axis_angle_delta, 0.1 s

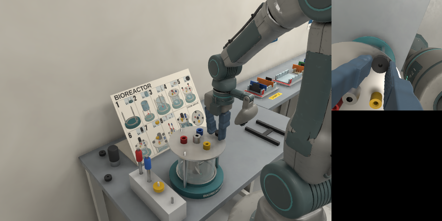R 328 -104 187, -1 -1 -100, -100 0 1, 26. Base. Camera -100 491 698, 67 -56 -49, -66 -75 -4

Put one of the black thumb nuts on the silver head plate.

position: 0.6 0.5 -0.2; rotation: 0.02 -0.02 -1.00 29.8; gripper: 0.0
base: 0.0 0.0 0.0
